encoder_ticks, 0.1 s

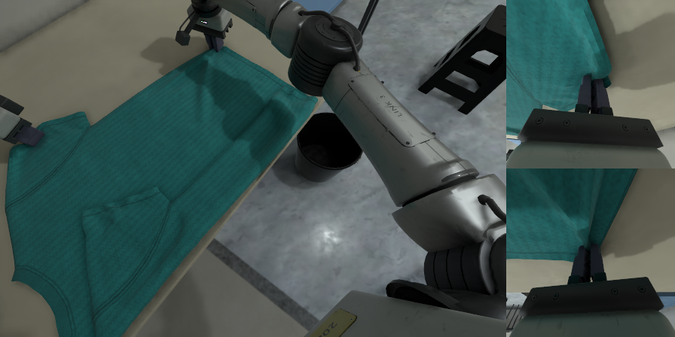R joints 86 20 -79 34 75 -91 74, 737 -304 16, 5 -9 -99, 87 48 0, 6. L joints 88 15 -88 35 92 -85 -43, 737 201 16, 6 -11 -99, 89 46 0, 5. Torso joints 140. Base. Head -37 66. Camera 209 -36 466, 32 -24 -92, -60 -80 0
3029,2274,1145,2430,2897,1018,2890,6,3055,2220,1047,2451,3100,1084,1561,5,140,0,0,2048,1625,2802

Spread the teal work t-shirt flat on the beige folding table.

3022,2296,1146,2471,2897,1017,2909,5,3051,2236,1046,2488,3097,1089,1582,5,140,0,0,2048,1625,2803
